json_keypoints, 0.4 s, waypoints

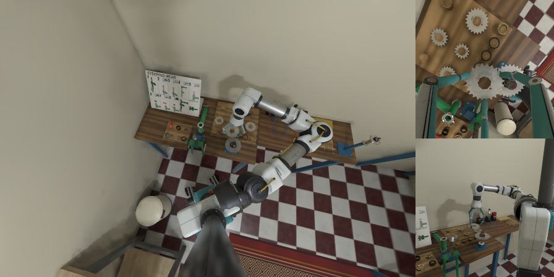R 392 -340 928, 1 0 -100, -83 56 -1, 81, tips 0 -46 199, 40 24 199, -41 24 199. Base. Camera 105 -33 1785, 33 -14 -93, -41 -91 0
{"arm": {"points": [390.0, -339.6, 1048.3, 433.4, -368.3, 929.0, 349.7, -311.8, 927.7], "thumb": [0.0, -46.4, 199.3], "index": [40.5, 23.8, 199.2], "middle": [-41.0, 23.5, 199.3]}, "base": [0.0, 0.0, 0.000]}

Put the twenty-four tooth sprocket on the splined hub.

{"arm": {"points": [317.6, -317.8, 1043.8, 356.7, -336.9, 923.9, 279.0, -299.9, 923.6], "thumb": [0.0, -38.7, 198.8], "index": [29.7, 17.5, 198.0], "middle": [-31.5, 18.2, 198.4]}, "base": [0.0, 0.1, 0.000]}
